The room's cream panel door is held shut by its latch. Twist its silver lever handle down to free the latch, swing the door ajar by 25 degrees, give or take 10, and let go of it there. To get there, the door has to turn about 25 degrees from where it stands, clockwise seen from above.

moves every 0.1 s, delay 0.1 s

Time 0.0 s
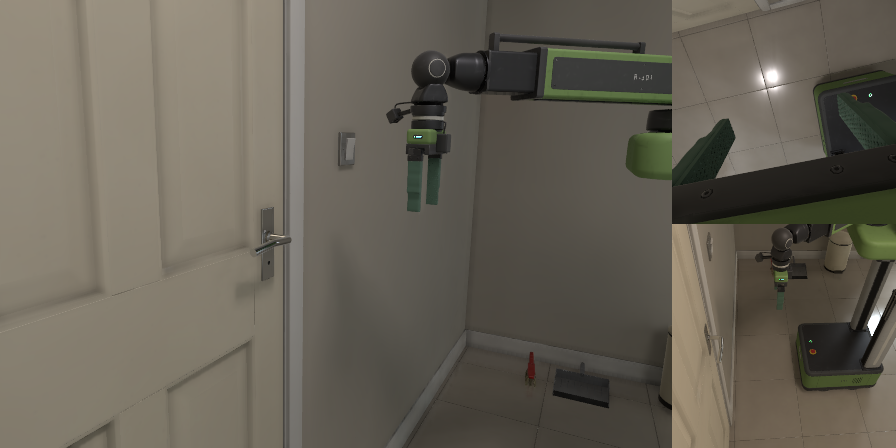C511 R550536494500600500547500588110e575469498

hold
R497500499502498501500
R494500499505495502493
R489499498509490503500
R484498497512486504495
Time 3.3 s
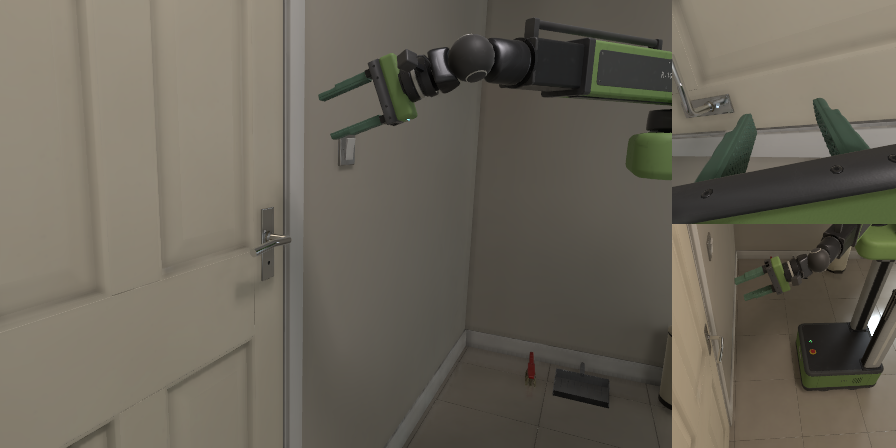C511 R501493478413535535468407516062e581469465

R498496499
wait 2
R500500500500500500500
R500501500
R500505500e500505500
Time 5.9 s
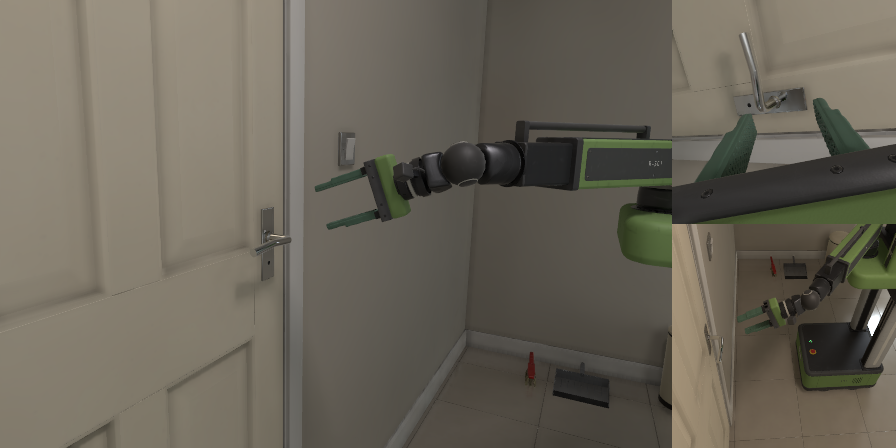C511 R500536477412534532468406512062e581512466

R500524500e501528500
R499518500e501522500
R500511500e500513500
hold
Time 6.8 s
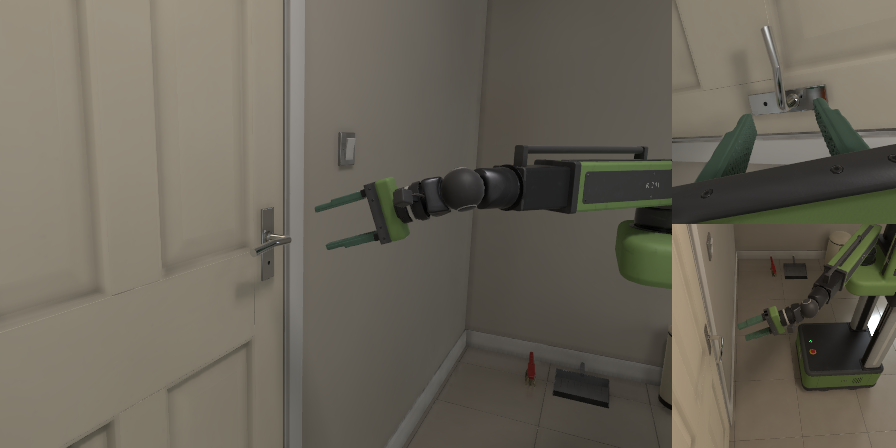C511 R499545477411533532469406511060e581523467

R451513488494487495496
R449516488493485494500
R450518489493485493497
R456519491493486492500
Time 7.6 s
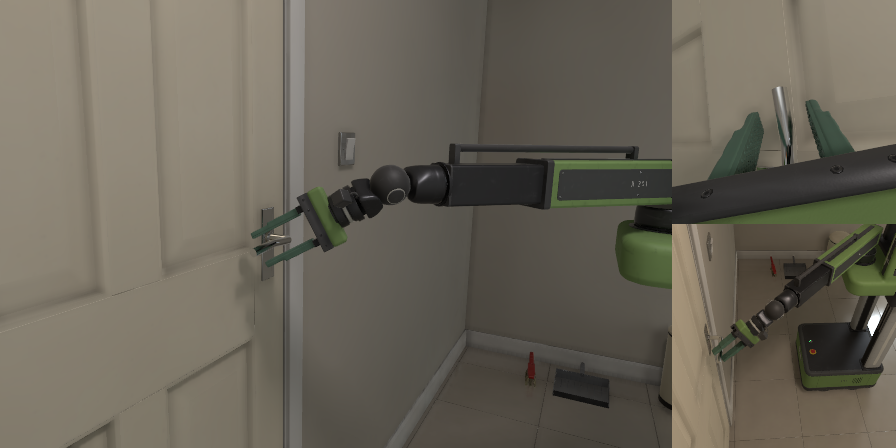C511 R470555470412548500452413512047e552523477

hold
R499501500
R500500501500500500460
R500500501500500500460
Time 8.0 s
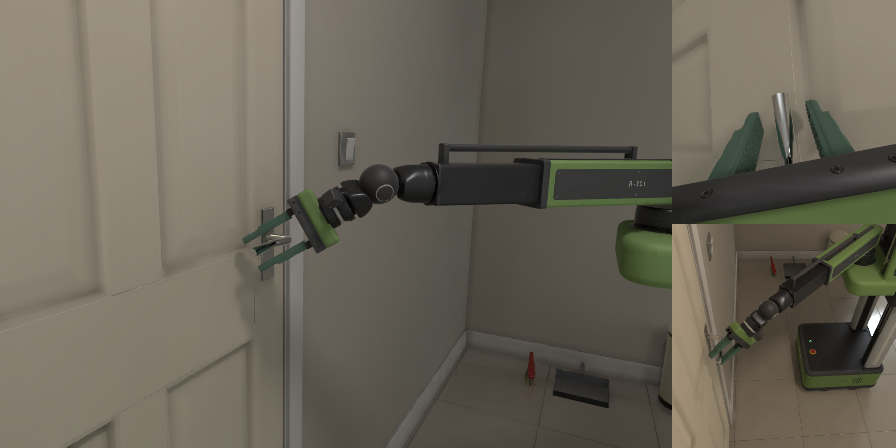C511 R467556470414550496450414512047e549523479

R500500500500500500460
R500500500500500500468
hold
hold
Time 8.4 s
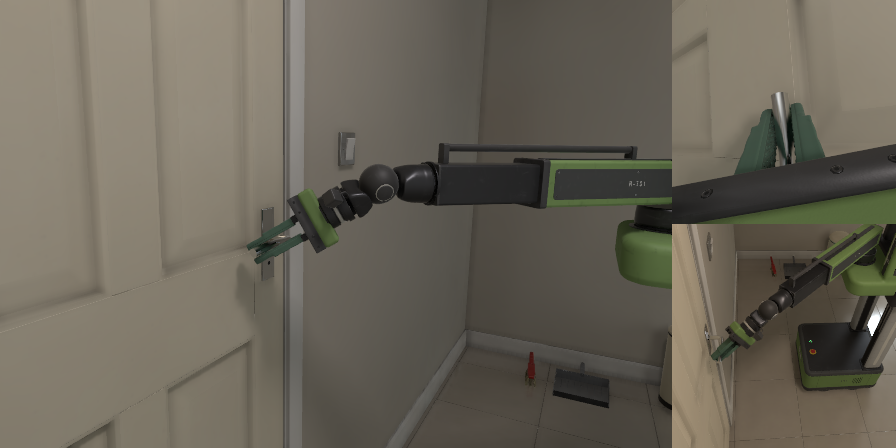C511 R467556470414550496450414512017e549523479

hold
hold
R501506501507499497500
R501511502513499494500
R502517503518499491500
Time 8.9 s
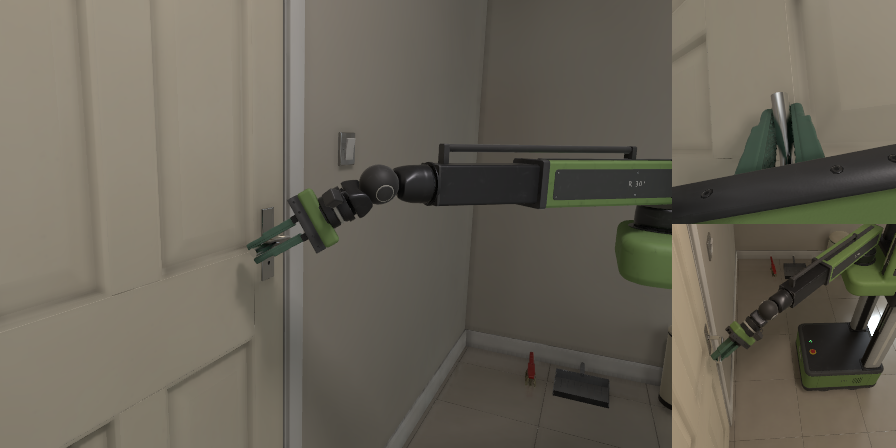C511 R467556470413550497450414512017e549523479

R503520505520499489500
R504520506519499489500
R504519507518499488500
R505519508518500487500
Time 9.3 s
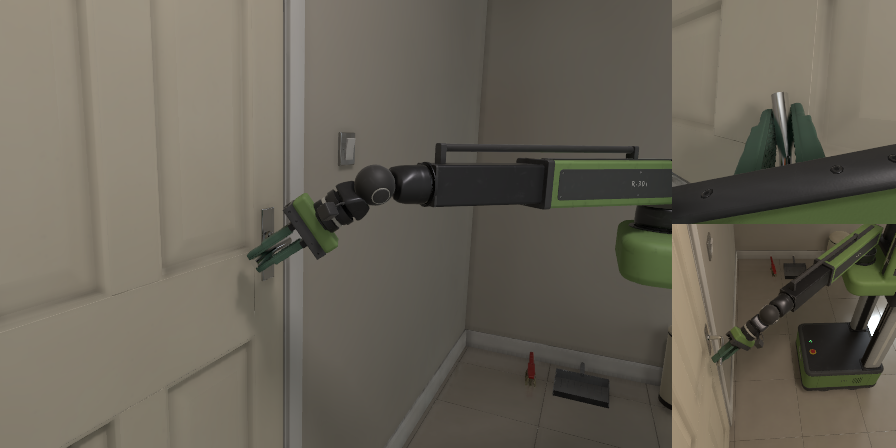C511 R468561471419557508442419495017e546523474

R505518509517501487500
R506518510517502486500
R506517511516504485500
R506515511515505485500
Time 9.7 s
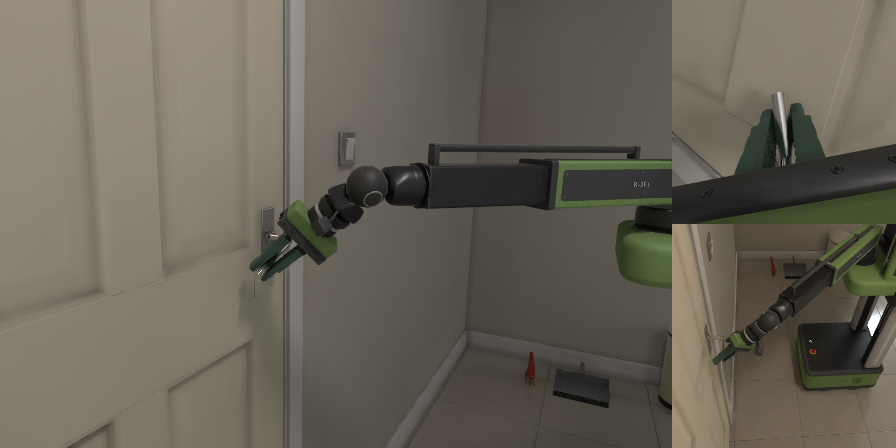C511 R469566473427565520432429481017e542523468

R507513510513505486500
R508509506509504490500
R512506500505504494500
R520504492502505496500
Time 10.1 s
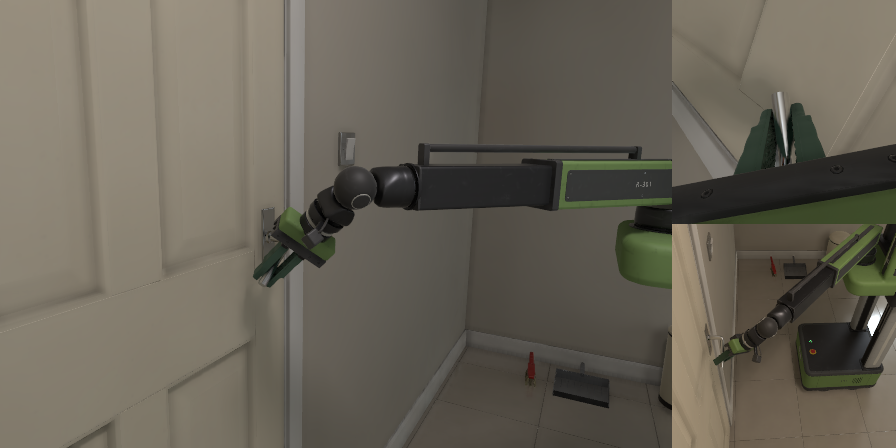C511 R471570476437571533422442476018e537523463

R530502484501506498500
R538499473498506502500
R542495464494506507500
R543491457490505511500
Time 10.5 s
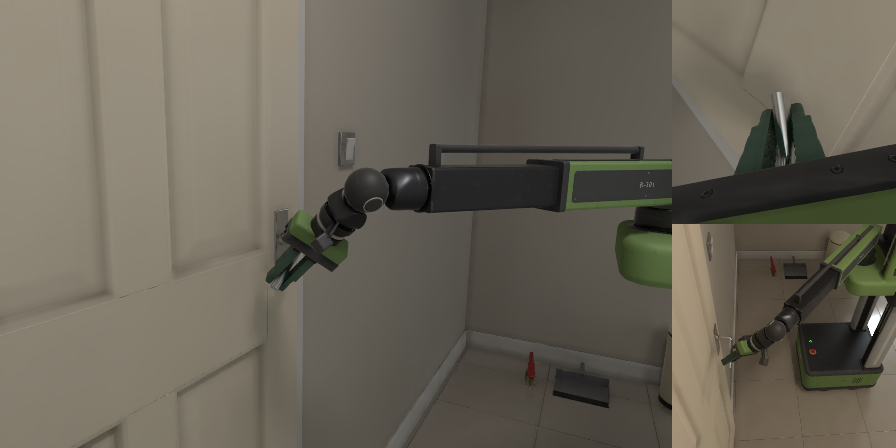C511 R479570471439570537421442481017e543523456

R542489454488505514500
R541488453487505514500
R539488453486506514500
R537488453486507514500
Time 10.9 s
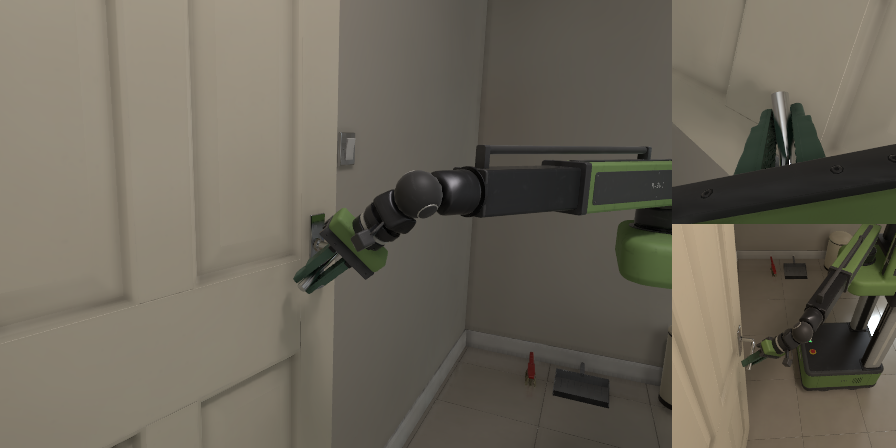C511 R493565456431564534431428496017e561523445

R536487453486507513500
R534487453486508513500
R533487453487508513500
R529488457488507512500
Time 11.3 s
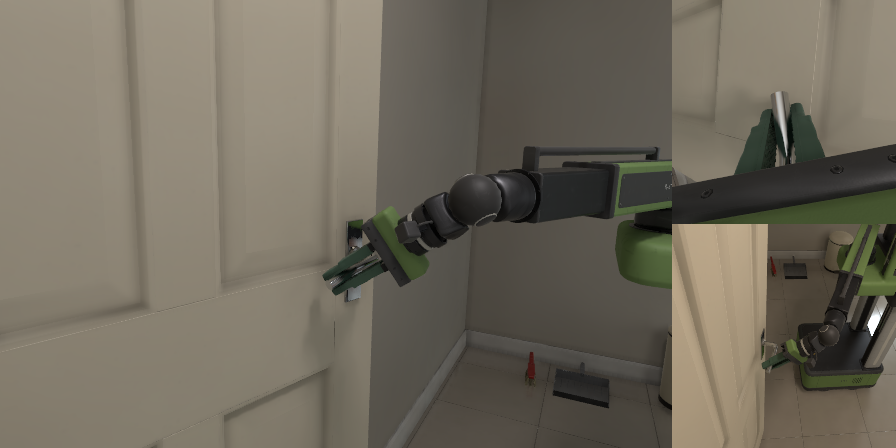C511 R504561442425557532444418514017e576523433

R524490463490505510500
R517494472494503506500
R511498481498502502500
R506500489500500500500
